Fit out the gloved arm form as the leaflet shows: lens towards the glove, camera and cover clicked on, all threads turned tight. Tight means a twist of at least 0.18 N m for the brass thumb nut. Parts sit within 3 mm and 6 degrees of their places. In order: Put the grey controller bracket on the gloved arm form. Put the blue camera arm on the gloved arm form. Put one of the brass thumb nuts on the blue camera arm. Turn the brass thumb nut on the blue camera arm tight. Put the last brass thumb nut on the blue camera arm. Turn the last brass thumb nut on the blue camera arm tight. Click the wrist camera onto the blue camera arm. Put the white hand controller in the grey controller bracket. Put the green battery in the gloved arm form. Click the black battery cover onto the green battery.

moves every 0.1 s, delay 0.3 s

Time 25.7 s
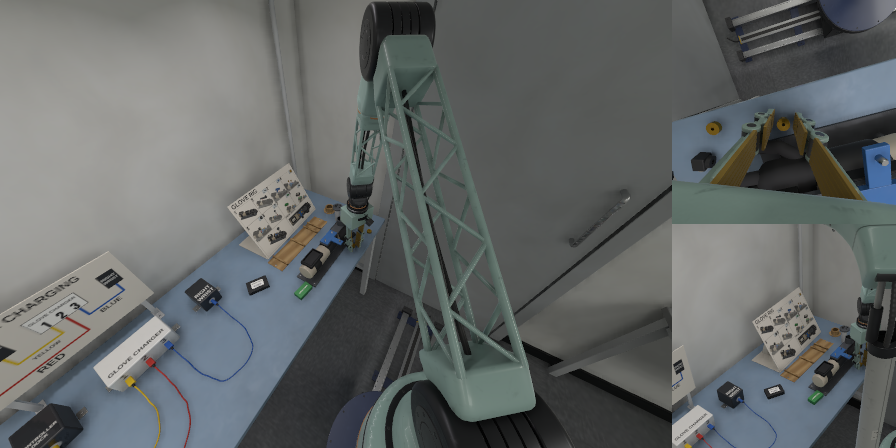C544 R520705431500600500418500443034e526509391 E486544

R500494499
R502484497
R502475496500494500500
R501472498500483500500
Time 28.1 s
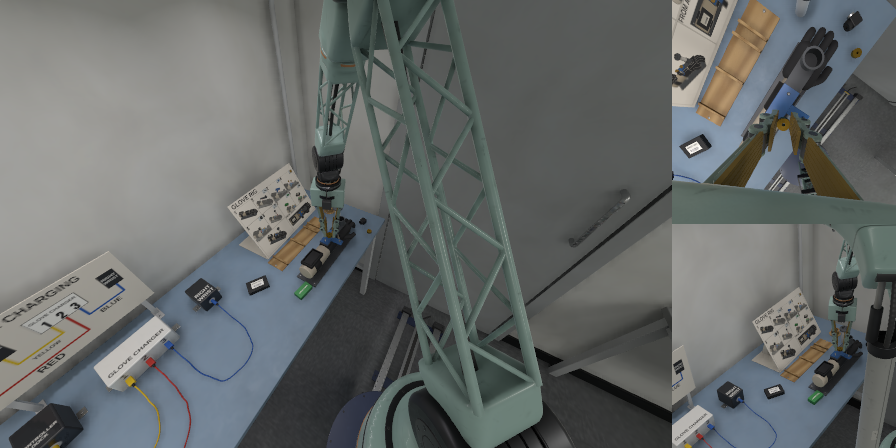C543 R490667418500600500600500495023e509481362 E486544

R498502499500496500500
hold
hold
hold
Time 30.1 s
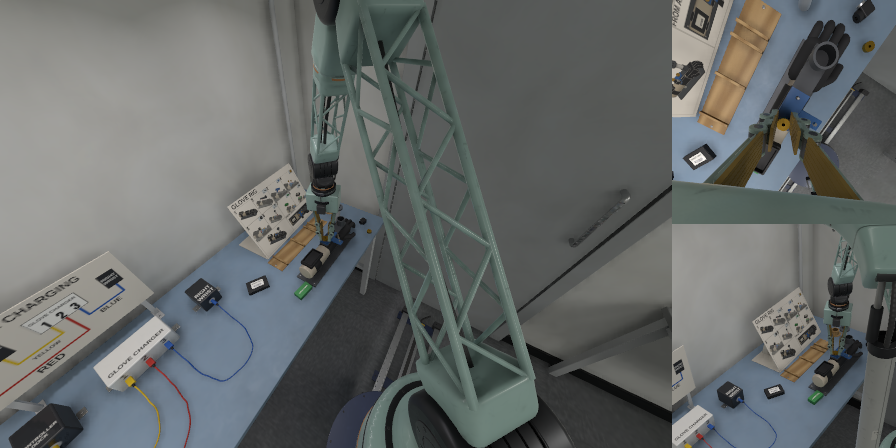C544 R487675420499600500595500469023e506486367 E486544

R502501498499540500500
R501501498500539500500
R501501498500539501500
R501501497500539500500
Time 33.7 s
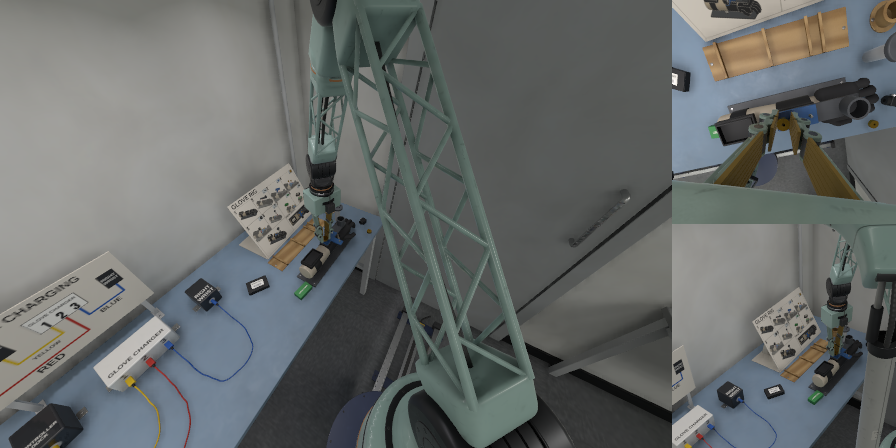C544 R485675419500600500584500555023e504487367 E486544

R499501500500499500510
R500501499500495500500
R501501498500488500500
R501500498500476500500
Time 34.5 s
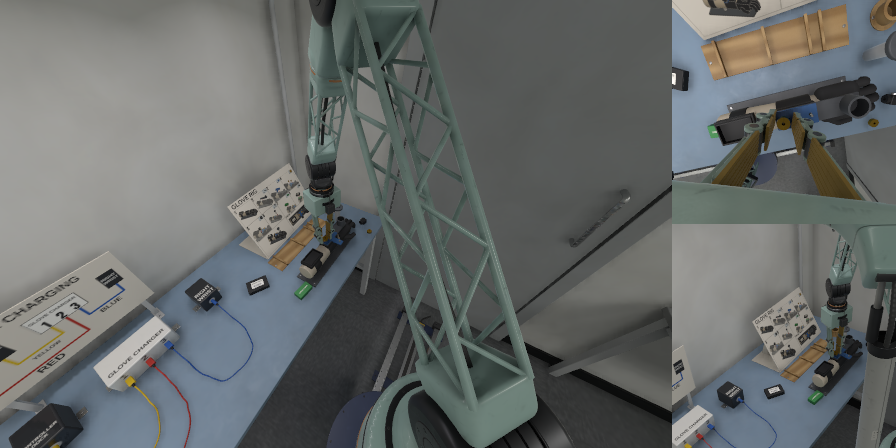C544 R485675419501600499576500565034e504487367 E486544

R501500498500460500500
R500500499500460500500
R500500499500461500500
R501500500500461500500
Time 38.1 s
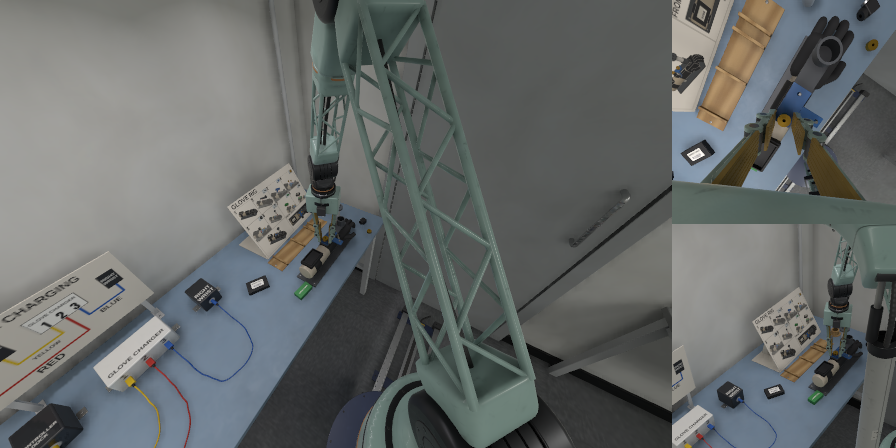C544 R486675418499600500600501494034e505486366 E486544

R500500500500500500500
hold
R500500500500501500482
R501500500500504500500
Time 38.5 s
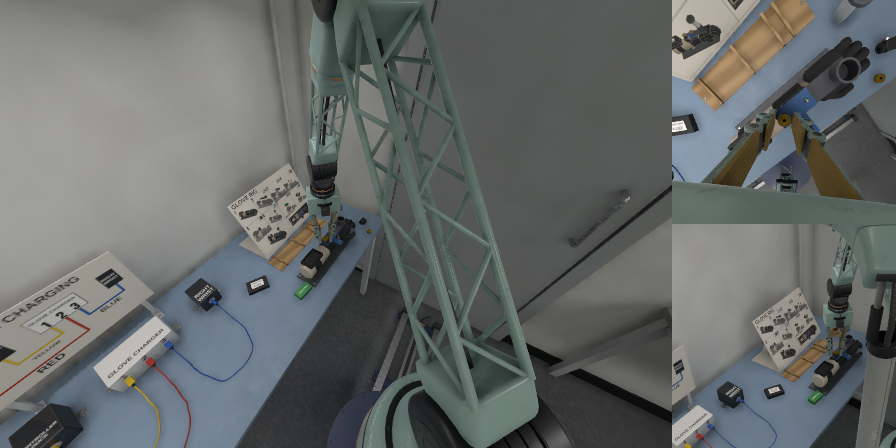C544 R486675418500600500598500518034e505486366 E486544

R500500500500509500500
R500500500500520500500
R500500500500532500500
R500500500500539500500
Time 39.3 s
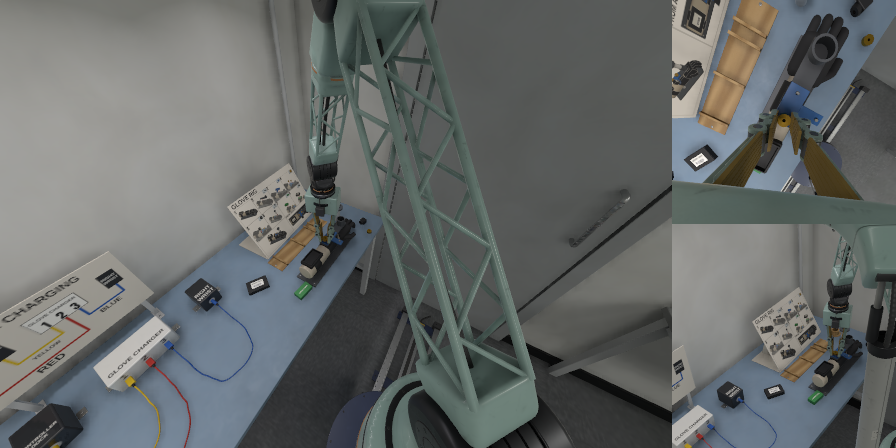C544 R486675418500600500596500472025e505486366 E486544

R500500500500539500500
R500500500500540500500
R500500500500540500500
R500500500500539501500
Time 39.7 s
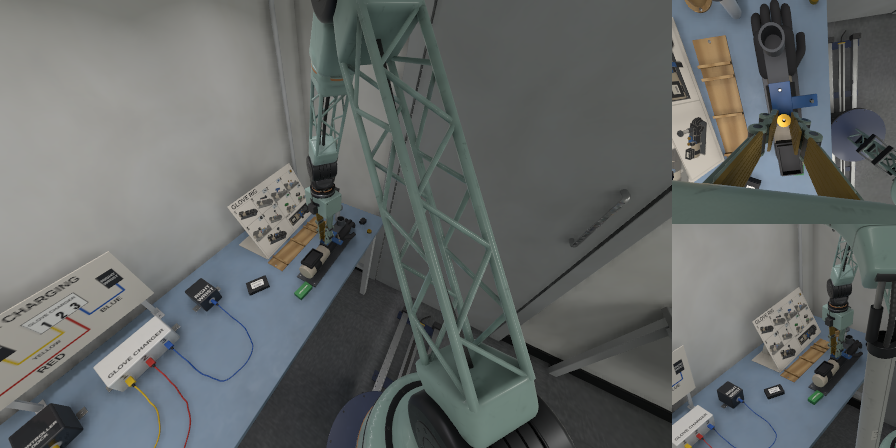C544 R486675418500600500562500422025e505486366 E486544

R500500500500539501500
R500500500500540500500
R500500500500540499500
R500500500500539500500
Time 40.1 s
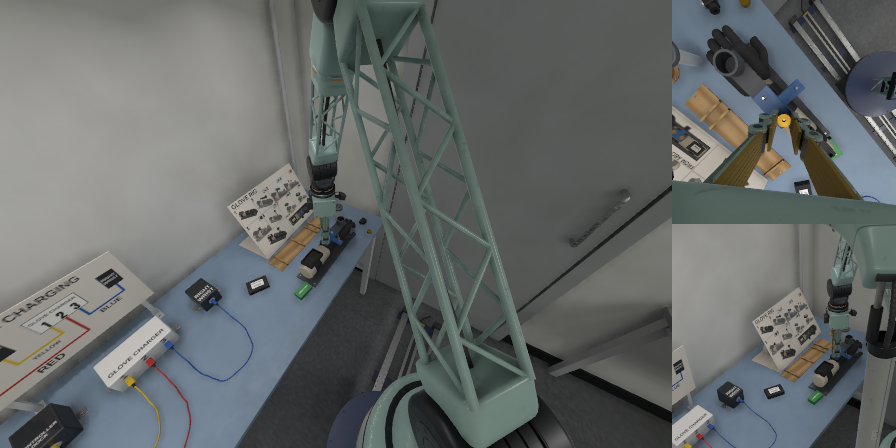C544 R486675418500600500506500400025e505486366 E486544

R500500500500539501500
R500500500500540501500
R500500500500540500500
R500500500500539500500
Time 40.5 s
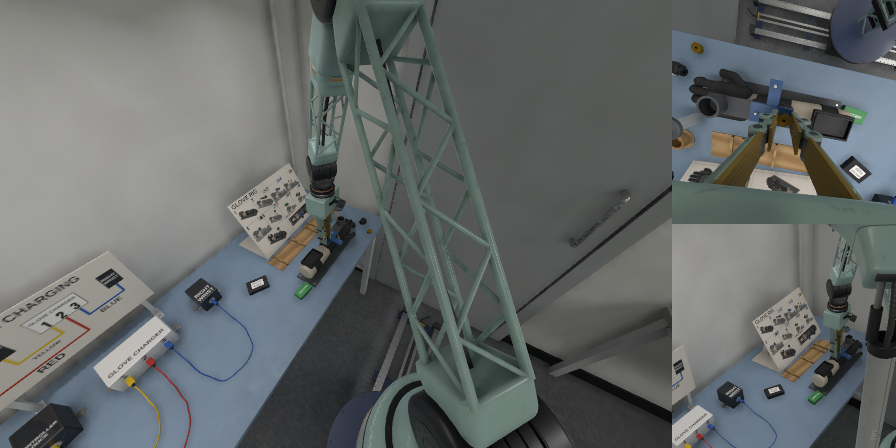C544 R486675418500600500447500415025e505486366 E486544

R500500500499540500500
R500500500499540501500
R500500500500539501500
R500500500501539500500
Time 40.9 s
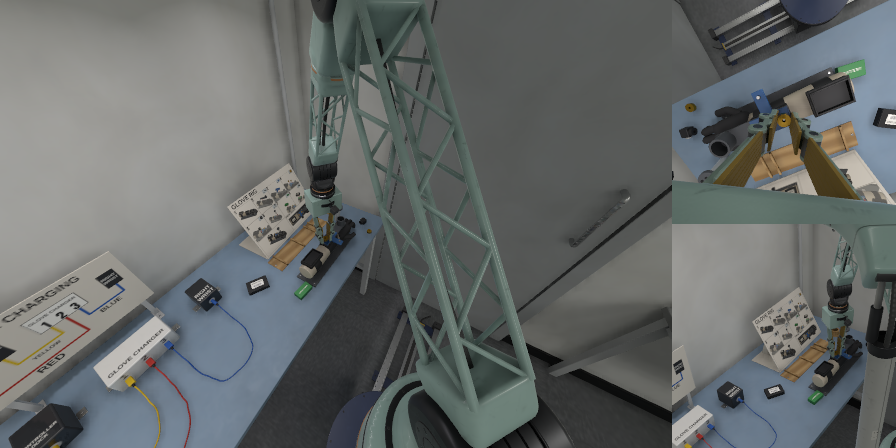C544 R486675418500600501408500461025e505486366 E486544

R500500500500540500500
R500500500499540501500
R500500500499540501500
R500500500500539500500
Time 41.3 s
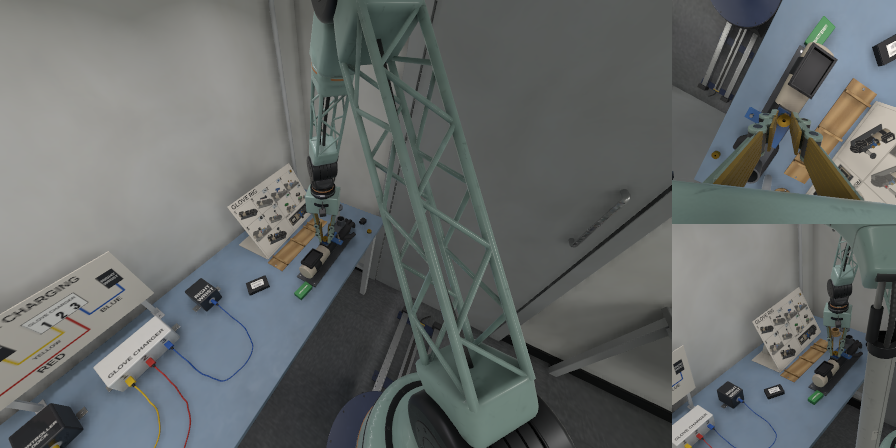C544 R486675418500600501402500522025e505486366 E486544

R500500500501539499500
R499500500500540500500
R499500500500540501500
R500500500500540501500
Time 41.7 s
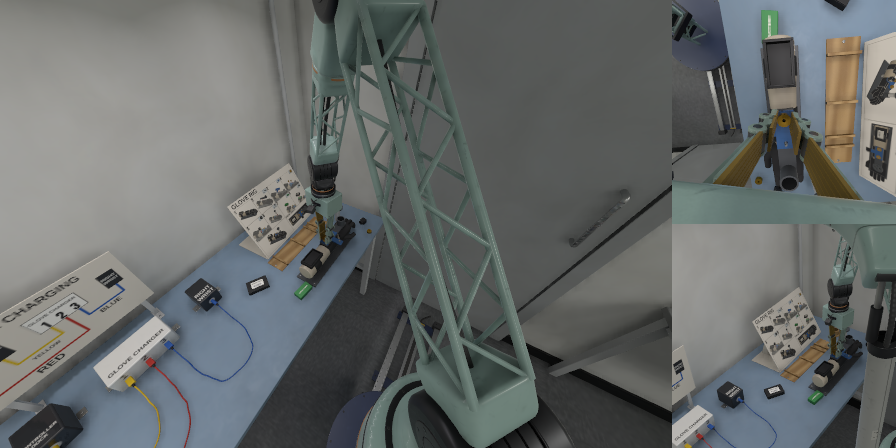C544 R486675418500600500433500574025e505486366 E486544

R500500500500540500500
R500500500500539500500
R500500500500539501500
R500500500500540501500
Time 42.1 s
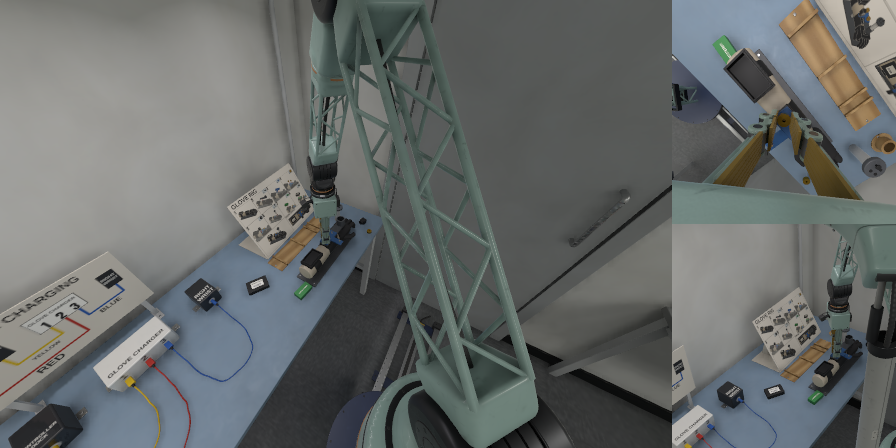C544 R486675418500600500496500600025e505486366 E486544

R500500500500540500500
R499500500500539500500
R499500500500539500500
R500500500500527500500
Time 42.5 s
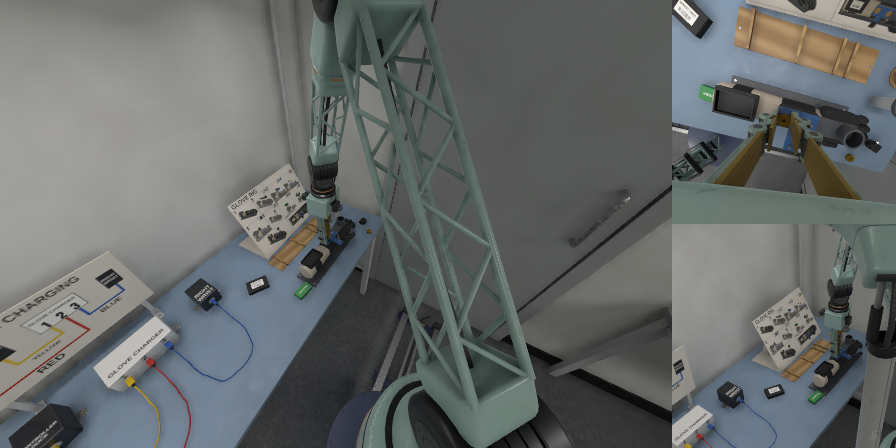C544 R486675418499600500548500588025e505486366 E486544

R500500500500511500500
hold
hold
R500500500500494500510
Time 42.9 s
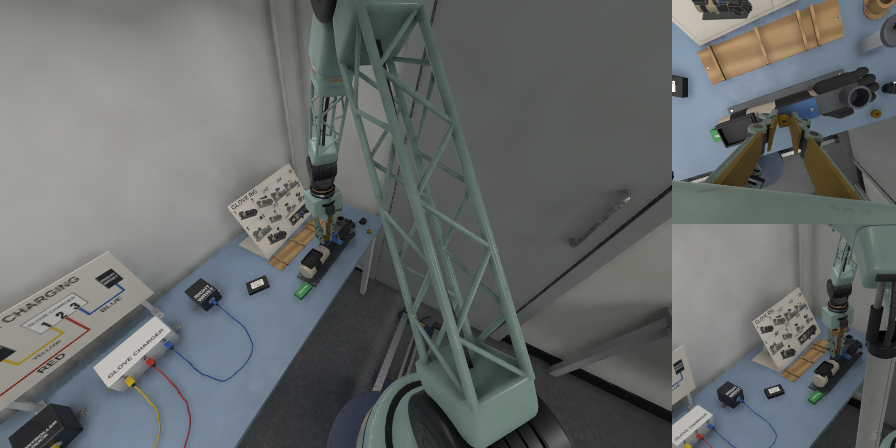C544 R486675418500600500586500551025e505486366 E486544

R500500500500487500508
R500500500500476500500
R500500500500466500500
R500500500500461500500
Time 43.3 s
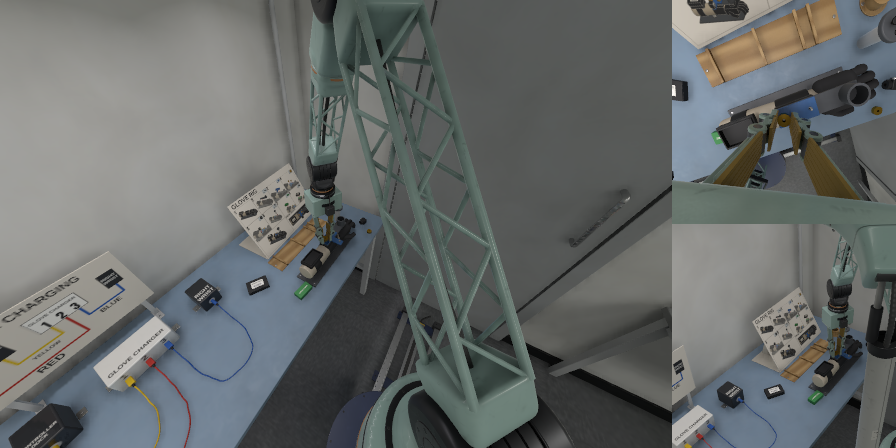C544 R486675418500600500585500552025e505486366 E486544

R500500500500460500500
R500500500500460500500
R500500500500460500500
R500500500500460500500
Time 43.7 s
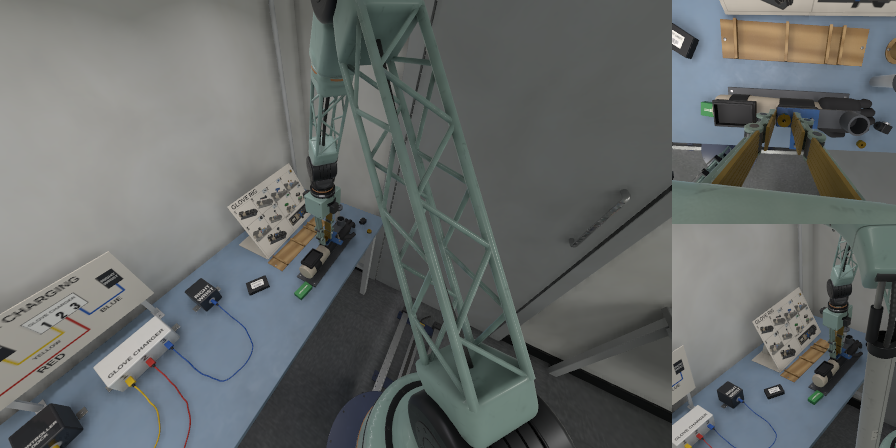C544 R486675418500600500553500585033e505486366 E486544

R500500500500461500500
R500500500500461500500
R500500500500460500500
R500500500500460500500
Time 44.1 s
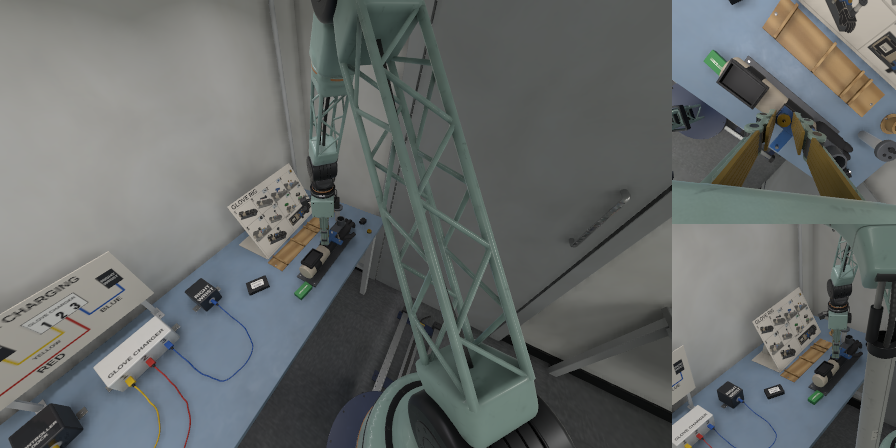C544 R486675418500600500493500600033e505486366 E486544

R500500500500461500500
R500500500500461500500
R500500500500460500500
R500500500500460500500
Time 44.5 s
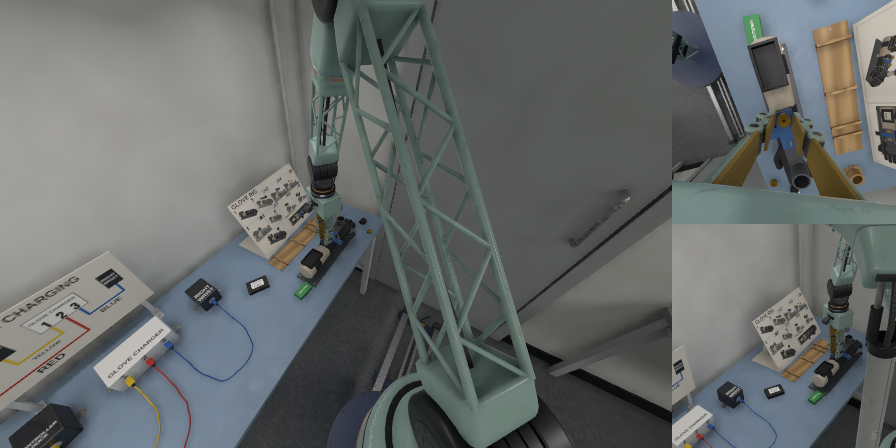C544 R486675418500600500436499577033e505486366 E486544

R500500500500461499500
R500500500500461499500
R500500500500460500500
R500500500500460500500
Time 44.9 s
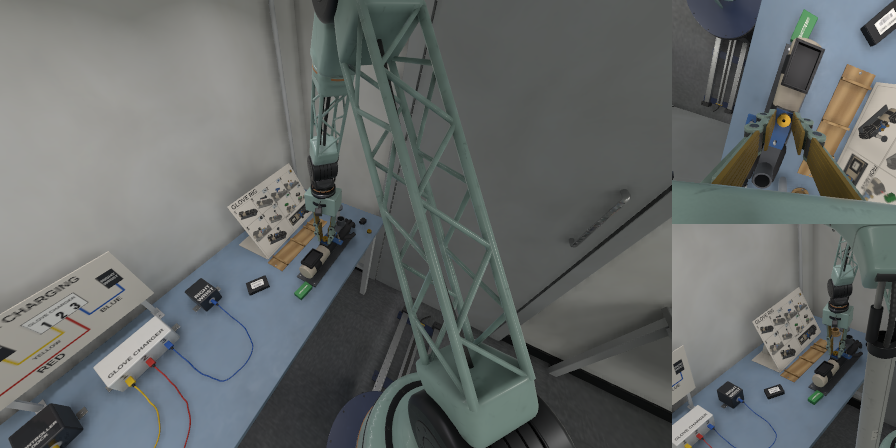C544 R486675418499600500404499526033e505486366 E486544

R500500500500461500500
R500500500500461500500
R500500500500460500500
R500500500500460500500
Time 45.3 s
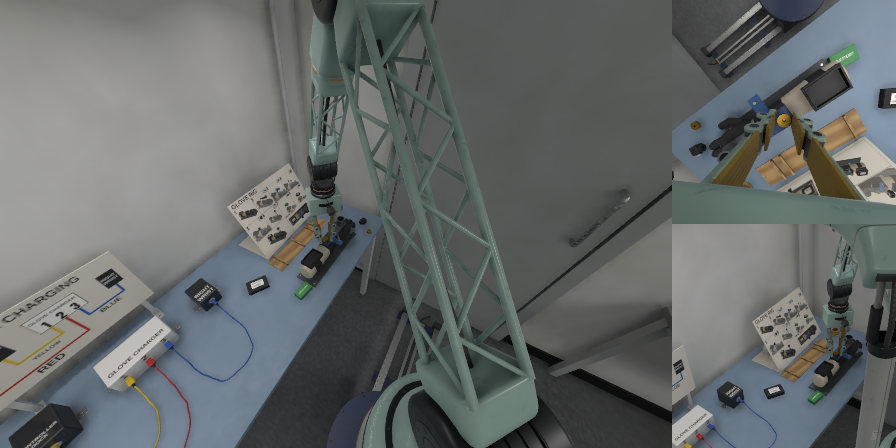C544 R486675418500600500406500466033e505486366 E486544

R500500500500461500500
R500500500500461500500
R500500500500461500500
R500500500500460500500
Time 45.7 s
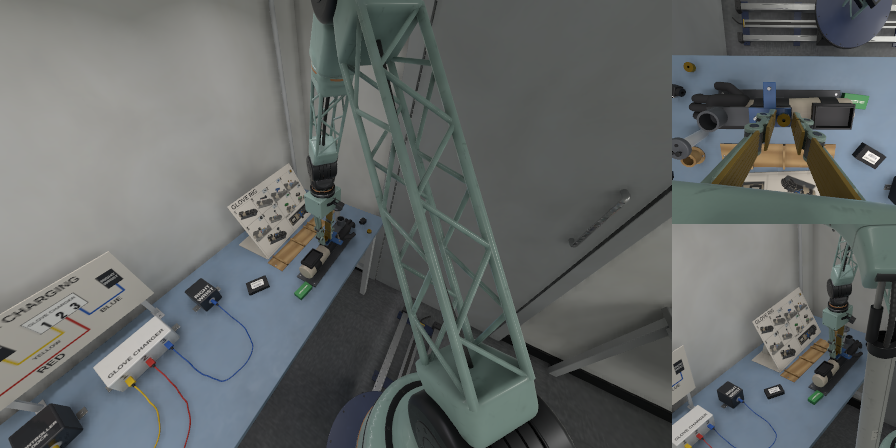C544 R486675418500600500443500418033e505486366 E486544

R500500500500460500500
R500500500500461500500
R500500500500461500500
R500500500500461500500
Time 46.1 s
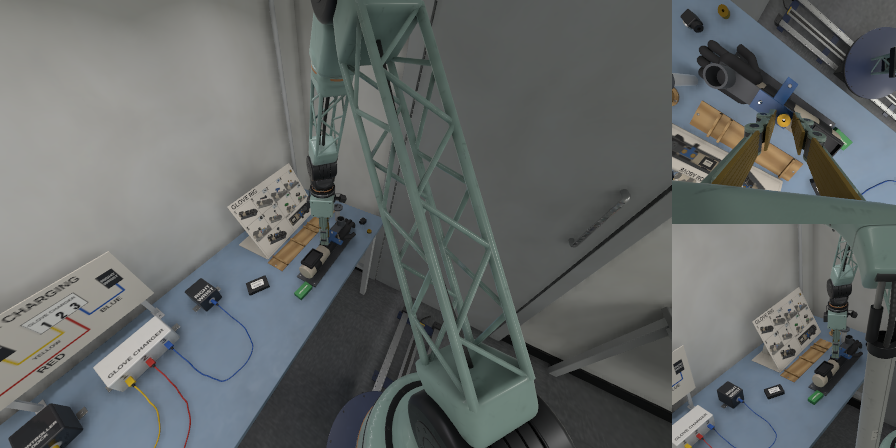C544 R486675418500600500501500400033e505486366 E486544

R500500500500460500500
R500500500500460500500
R500500500500460500500
R500500500500461500500
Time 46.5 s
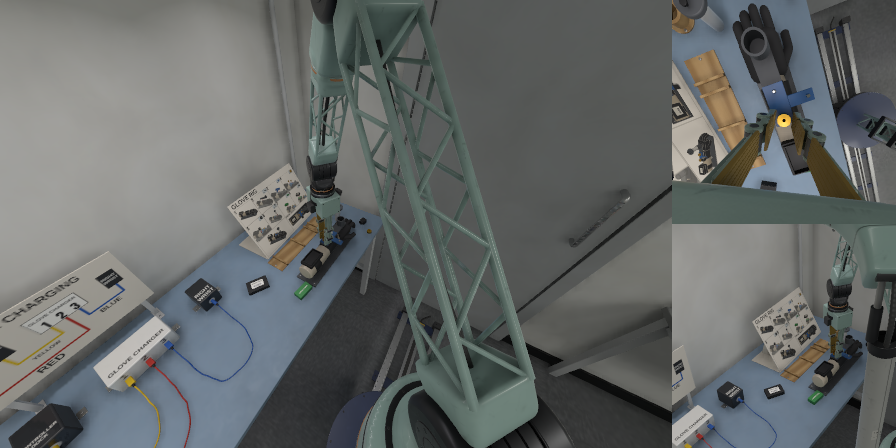C544 R486675418500600500559500419033e505486366 E486544

R500500500500461500500
R500500500500461500500
R500500500500463500500
R500500500500477500500
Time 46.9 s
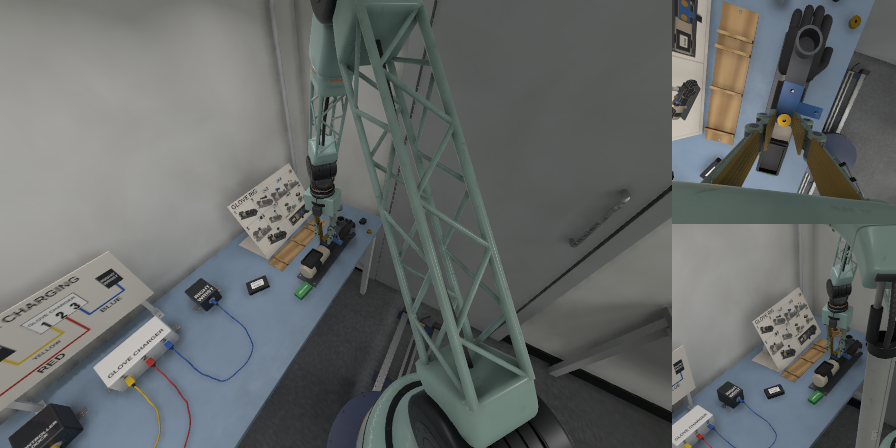C544 R486675418500600500595500468033e505486366 E486544

hold
hold
hold
R500500500500505501482
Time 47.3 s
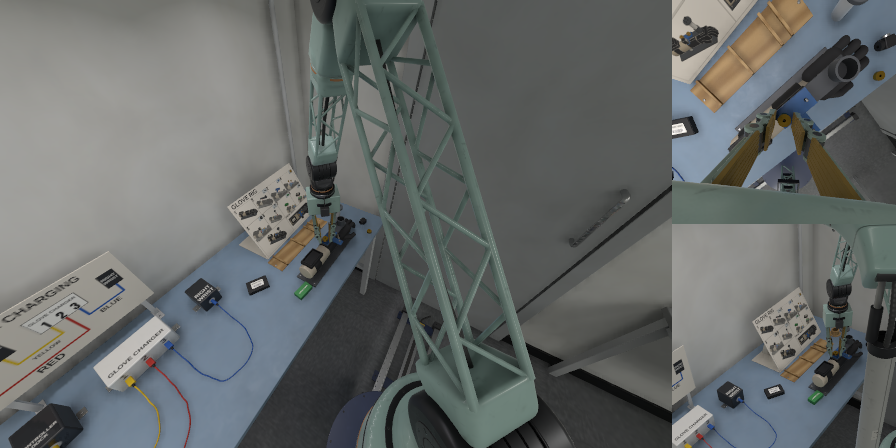C544 R486675418500600500598500518033e504486366 E486544

R500500500500512501500
R501500500500524500500
R500500500500535500500
R500500500500539500500
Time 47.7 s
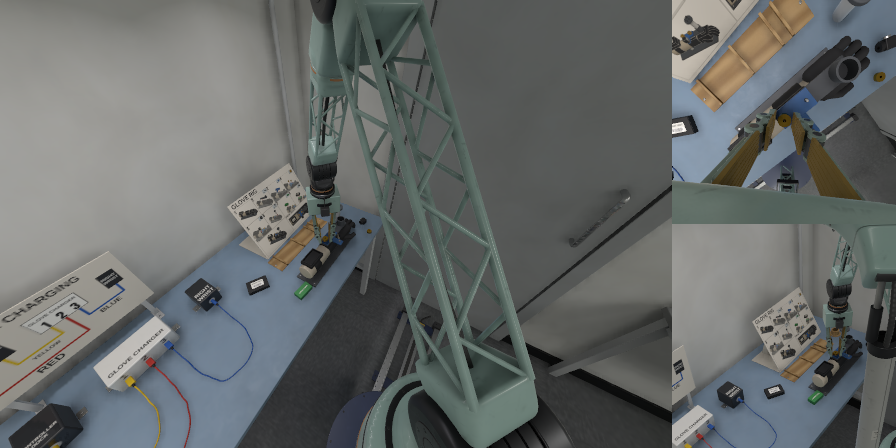C544 R486675418500600500599500515033e505486366 E486544

R500500500500540500500
R500500500500540500500
R500500500500540500500
R500500500500540500500
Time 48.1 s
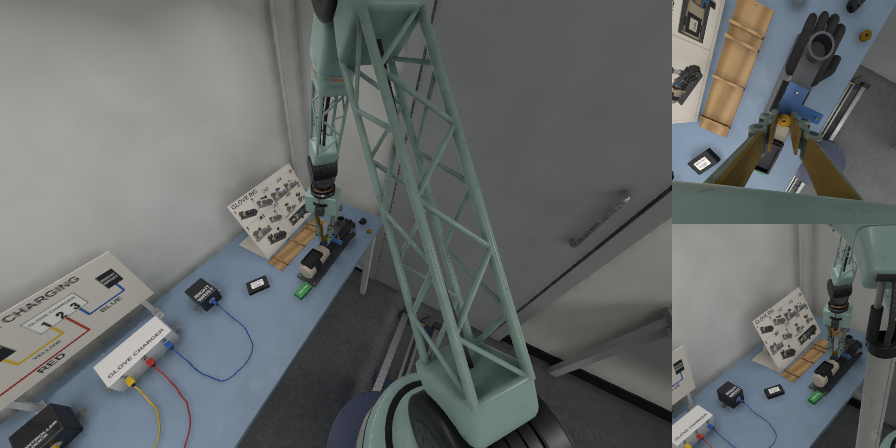C544 R486675418500600500595500468024e505486366 E486544

R500500500500539500500
R500500500500539501500
R500500500500540501500
R500500500500540500500
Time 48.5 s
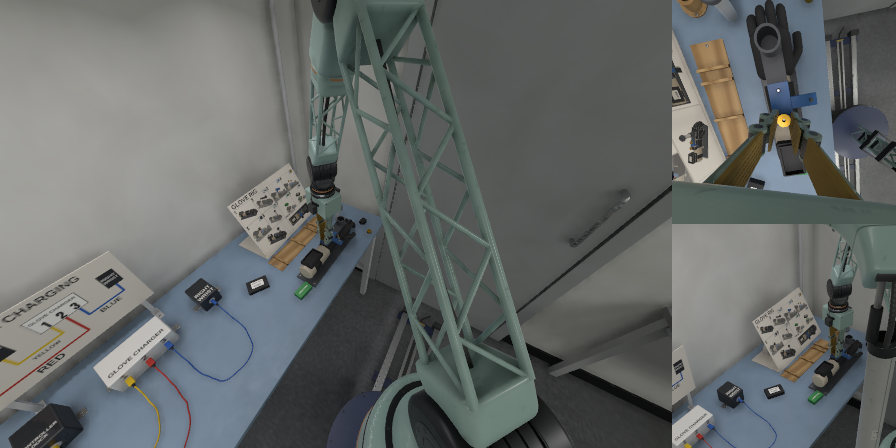C544 R486675418500600500558500419024e505486366 E486544

R500500500500539500500
R500500500500539500500
R500500500500540501500
R499500500499540500500
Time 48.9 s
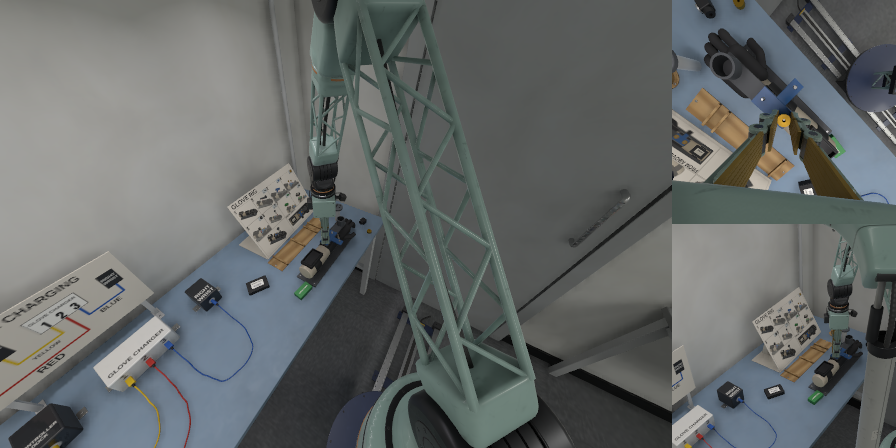C544 R486675418500600501501501400024e505486366 E486544

R500500500499540500500
R500500500500539501500
R500500500501539501500
R500500500500540500500
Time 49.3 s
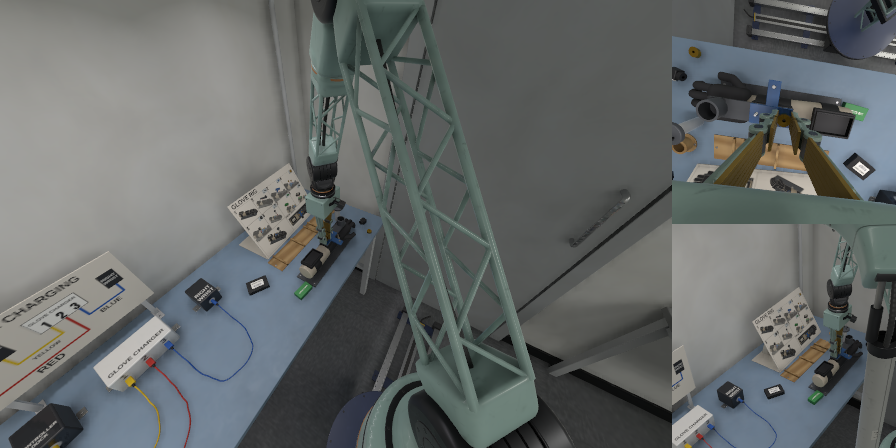C544 R486675418500600500443500418024e504486366 E486544

R500500500499540500500
R500500500499540500500
R500500500500539500500
R500500500500539500500
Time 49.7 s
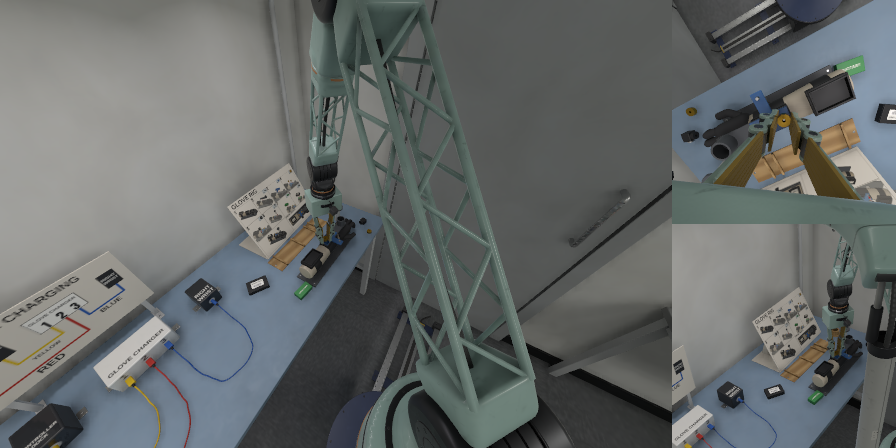C544 R486675418500600501406500466024e505486366 E486544

R500500500500540500500
R500500500500540500500
R500500500500540500500
R500500500500539500500
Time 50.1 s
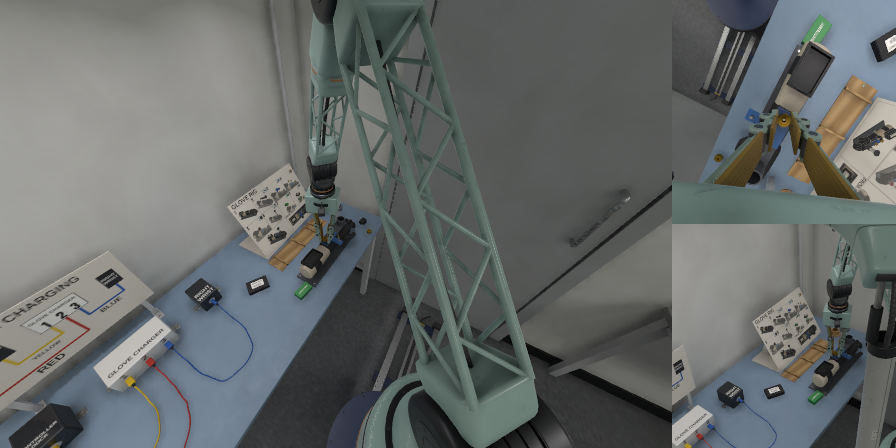C544 R486675418500600500403500526023e505486366 E486544

R500500500500539500500
R500500500500540500500
R500500500500540500500
R500500500501540500500
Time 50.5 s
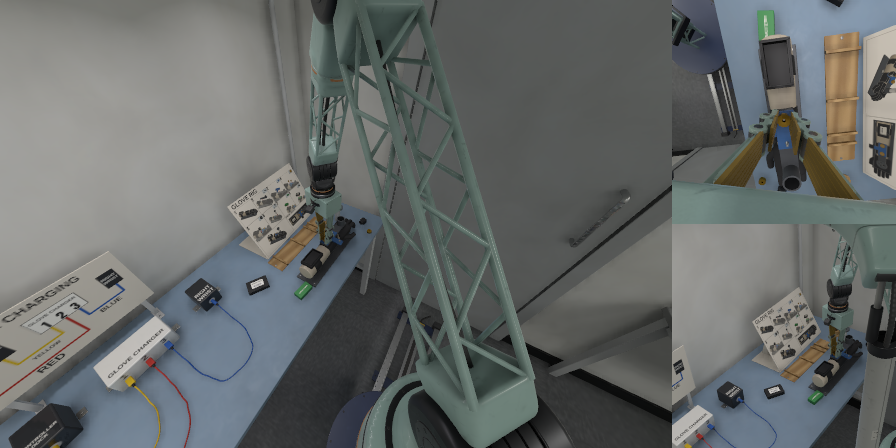C544 R486675418500600500436500577023e505486366 E486544

R500500500501540500500
R500500500500539500500
R500500500500539500500
R500500500500540500500
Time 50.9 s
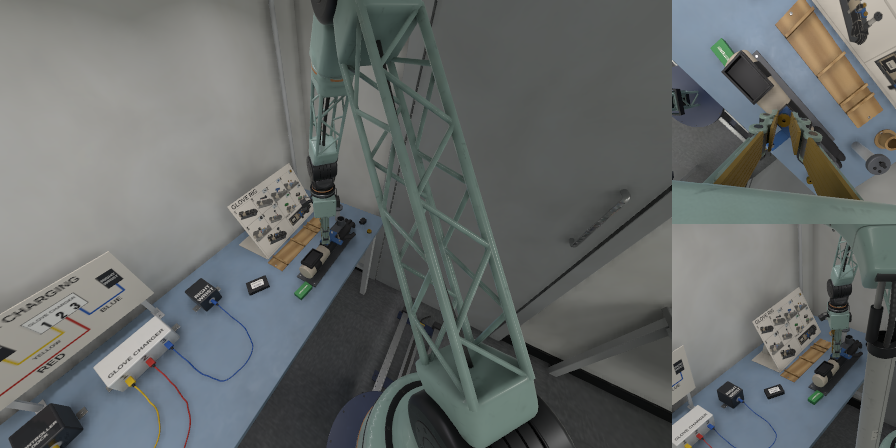C544 R486675418500600500493500600023e505486366 E486544

R500500500500540500500
R500500500500539500500
R500500500500537500500
R500500500500523500500
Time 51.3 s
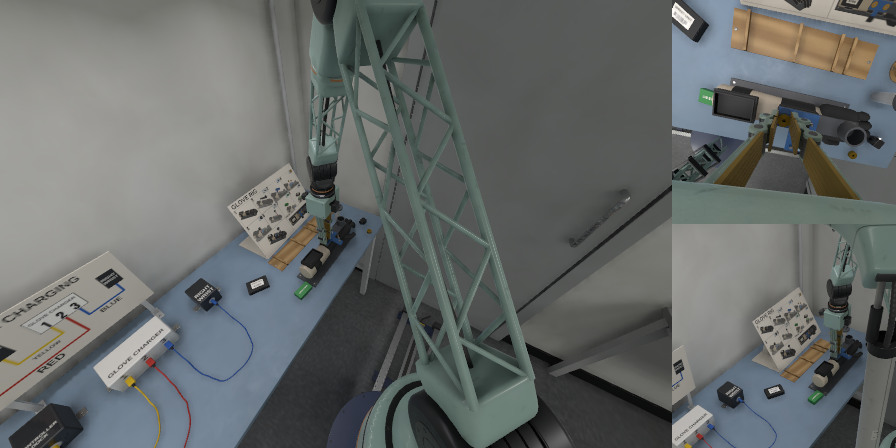C544 R486675418500600500552500585023e505486366 E486544

hold
hold
hold
R500500500500495500510
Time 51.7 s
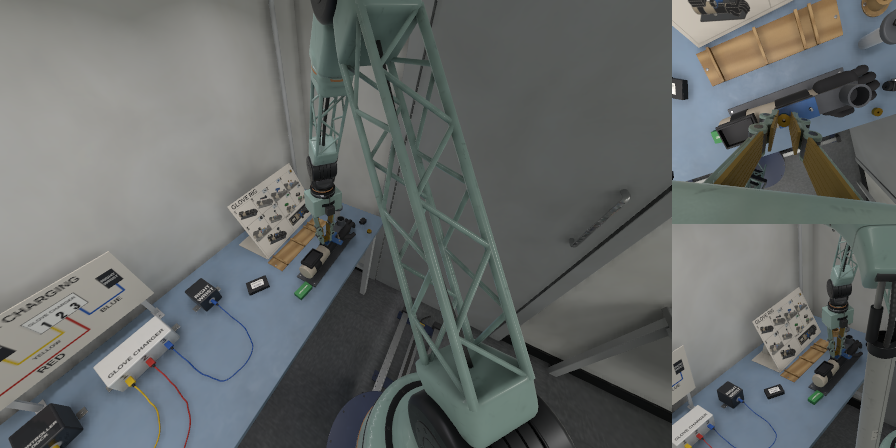C544 R486675418500600500587500550023e505486366 E486544

R500500500500488500500
R500500500500476500500
R500500500500465500500
R500500500500461500500
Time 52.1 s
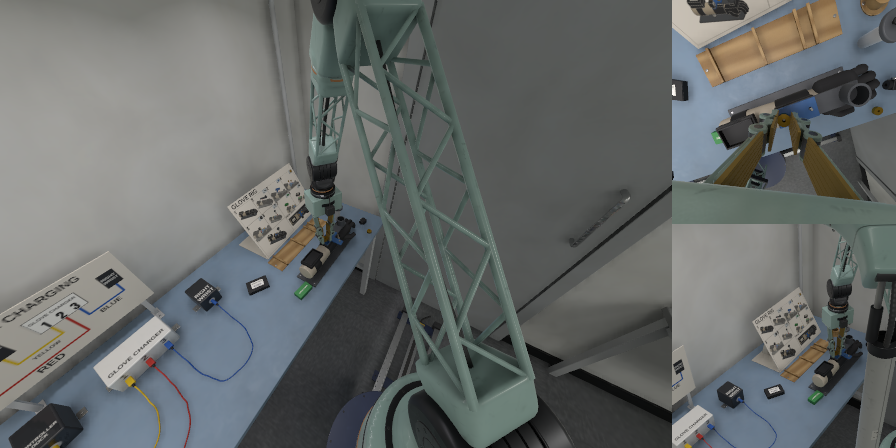C544 R486675418500600500586500552023e505486366 E486544

R500500500500460500500
R500500500500460500500
R500500500500460500500
R500500500500460500500
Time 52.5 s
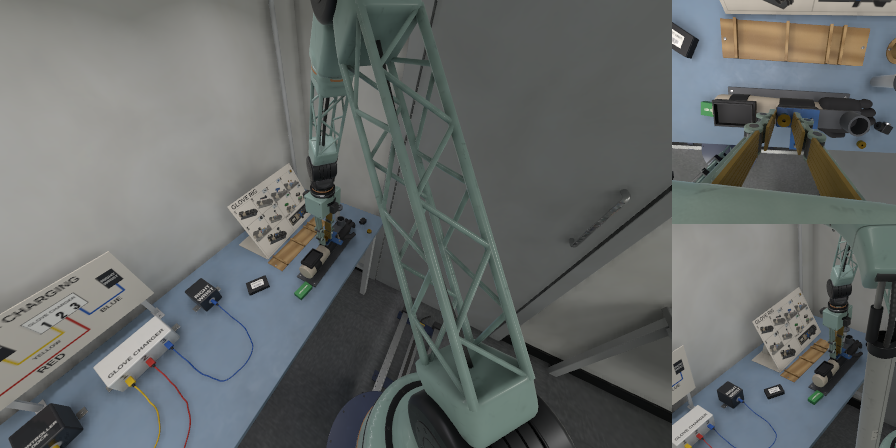C544 R486675418500600500553500585034e505486366 E486544

R500500500500461500500
R500500500500461500500
R500500500500460500500
R500500500500460500500
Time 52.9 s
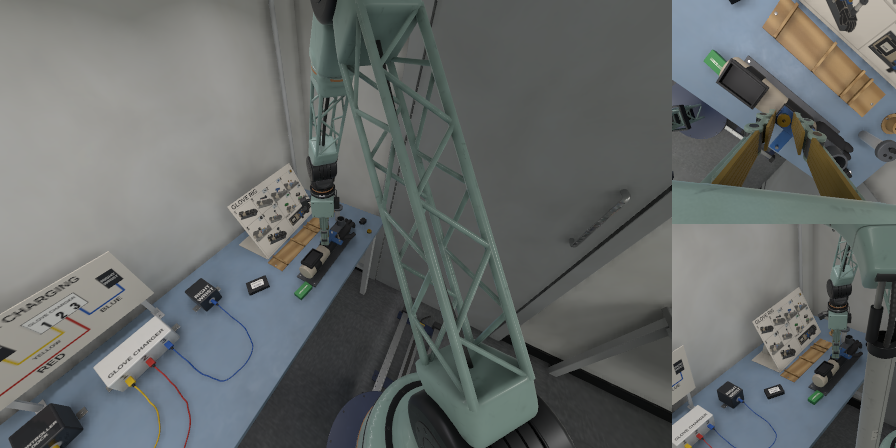C544 R486675418500600500493500600034e505486366 E486544

R500500500500461500500
R500500500500461500500
R500500500500460500500
R500500500500460500500
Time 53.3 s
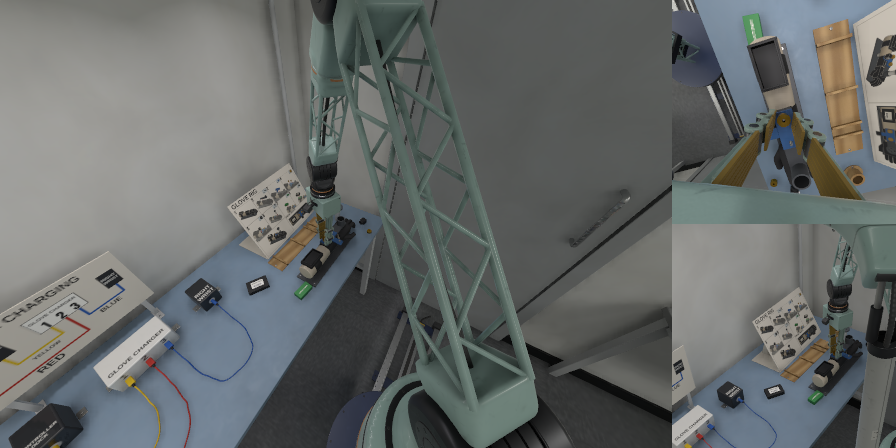C544 R486675418500600500437500577034e505486366 E486544

R500500500500460500500
R500500500500461500500
R500500500500461500500
R500500500500461500500
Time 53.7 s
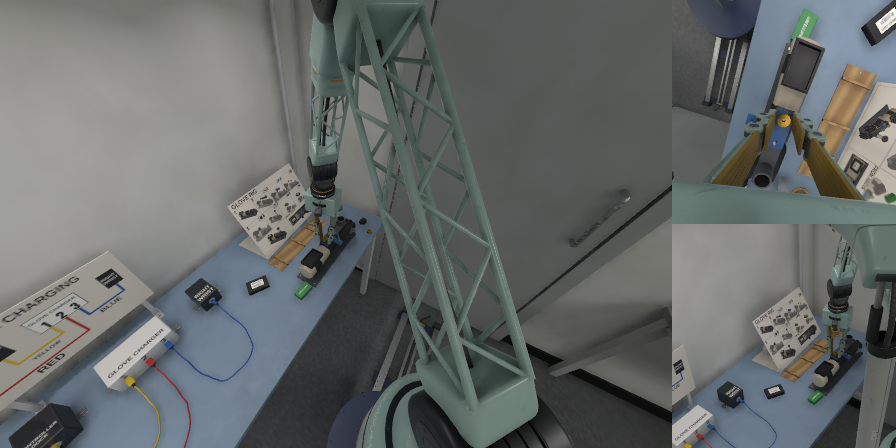C544 R486675418500600500404500526034e505486366 E486544

R500500500500460500500
R500500500500460499500
R500500500501460499500
R500500500500460500500
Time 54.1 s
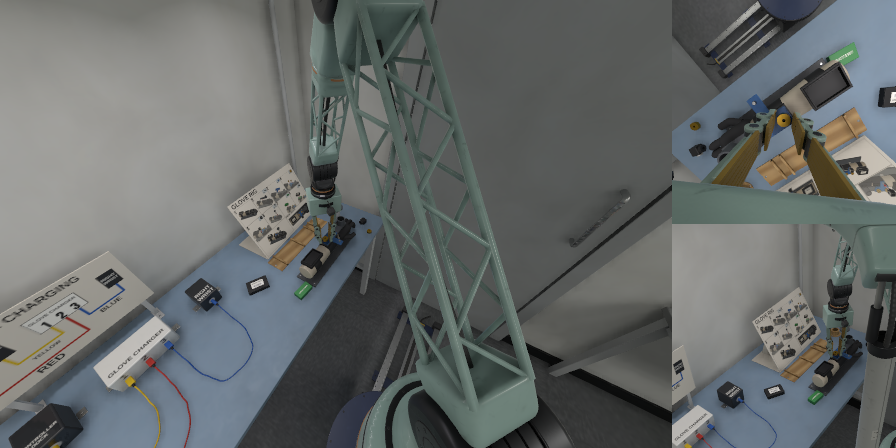C544 R486675418499600500406500466034e505486366 E486544

R500500500500461500500
R500500500500461500500
R500500499500460500500
R500500500500460500500
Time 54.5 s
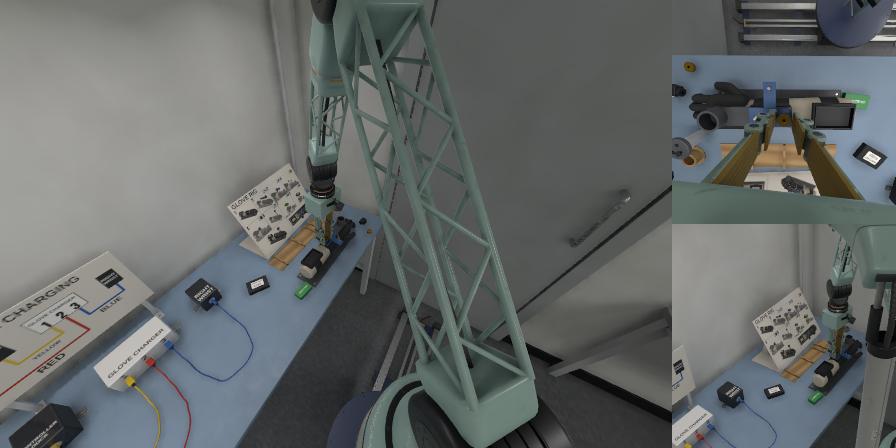C544 R486675418500600500443500418034e505486366 E486544

R500500500500461500500
R500500500500461500500
R500500500500461500500
R500500500500460500500
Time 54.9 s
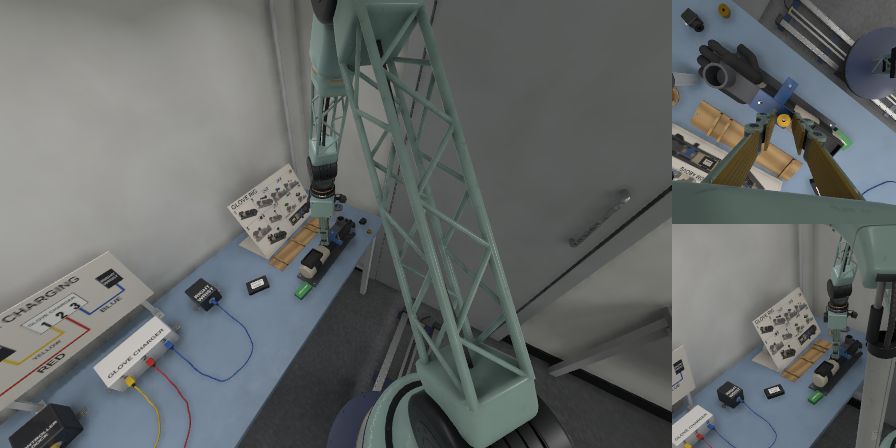C544 R486675418500600500501500400034e505486366 E486544

R500500500500460500500
R500500500500461500500
R500500500500461500500
R500500500500460500500
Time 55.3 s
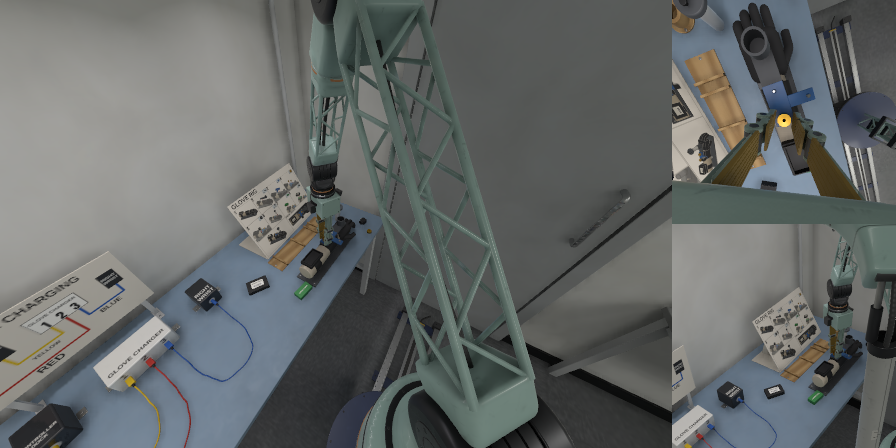C544 R486675418500600500559500419034e505486366 E486544

R500500500500460500500
R500500500500461500500
R500500500501464500500
R500500500501478500500
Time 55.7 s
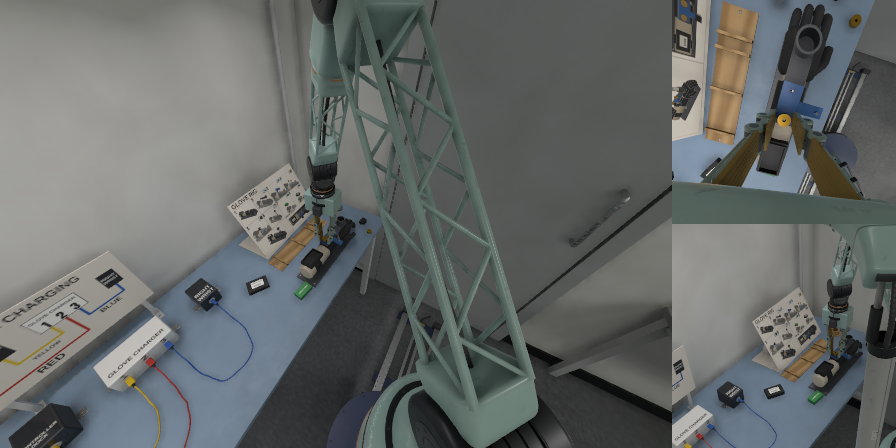C544 R486675418500600500595500468034e505486366 E486544

R500500500500492500500
hold
hold
R500500500500506500482
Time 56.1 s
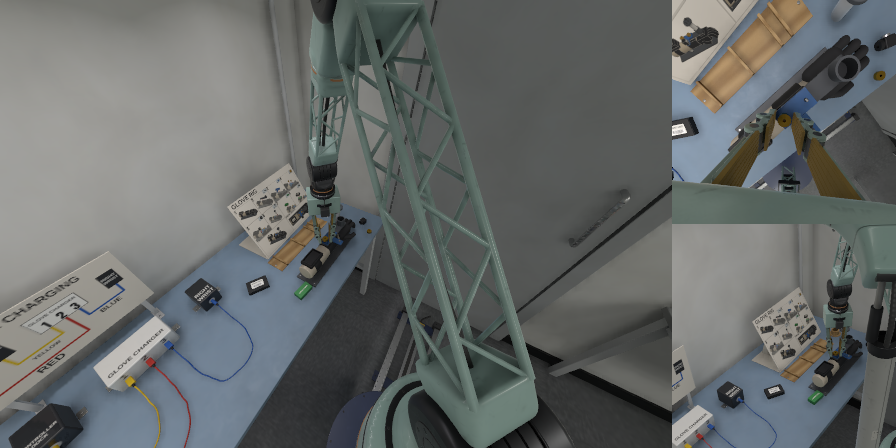C544 R486675418500600501598500517034e505486366 E486544

R500500500500513500500
R500500500500524500500
R500500500500535500500
R500500500500539500500
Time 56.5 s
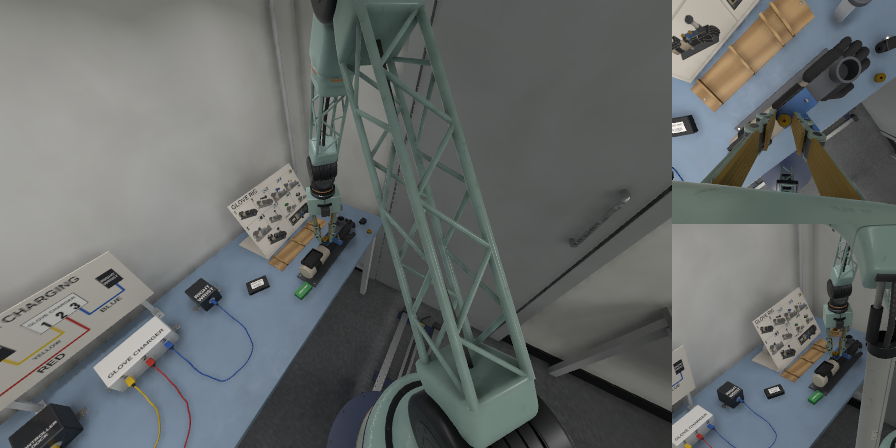C544 R486675418500600500599500515034e505486366 E486544

R500500500500539501500
R500500500500539501500
R500500500500540500500
R500500500500540500500
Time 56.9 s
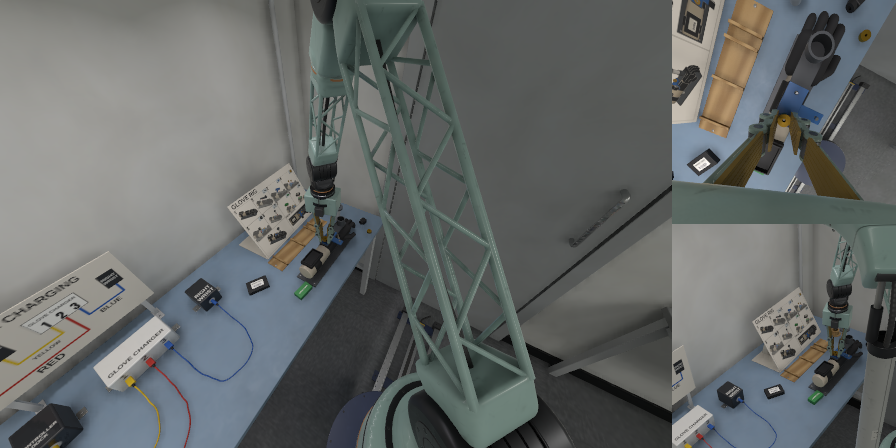C544 R486675418500600500595500468024e505486366 E486544

R500500500500540501500
R500500500500540501500
R500500500500539500500
R500500500500539500500
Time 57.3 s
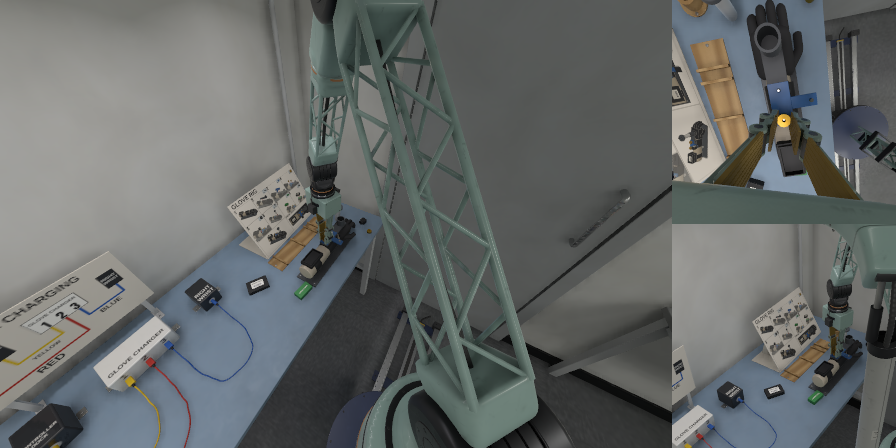C544 R486675418500600500559500419023e505486366 E486544

R499500500500540500500
R500500500500540501500
R500500500500539501500
R500500500500540500500
